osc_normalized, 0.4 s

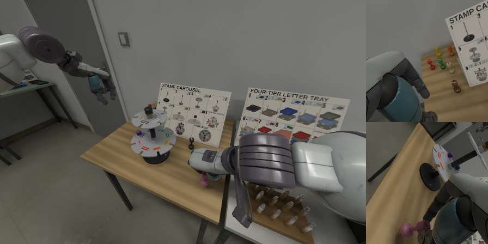R 523 56 99, 34 -6 -94, 20 98 1, 6, tips 21 39 153, 24 77 155, 9 54 83. L 617 563 259, 2 -10 -99, -98 -18 0, 15, tips 21 -33 153, 23 -83 155, 8 -55 93. Base. Head 22 35. Camera 256 33 498, 76 31 -57, 38 -92 0

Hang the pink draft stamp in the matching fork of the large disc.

[-0.073, 0.374, 0.414, 0.001, 0.010, -0.081, 1.00, 0.000, 0.000, 0.000, 0.000, 0.000, 0.000, 0.000, 0.007, -0.014, 0.000, 0.000, 0.000, 0.000, 0.000, 0.000, 0.74, 0.000, 0.000, 0.000, 0.000, 0.000, 0.000, 0.000, 0.000, 0.000, 0.000, 0.000, 0.000, 0.000, 0.000]
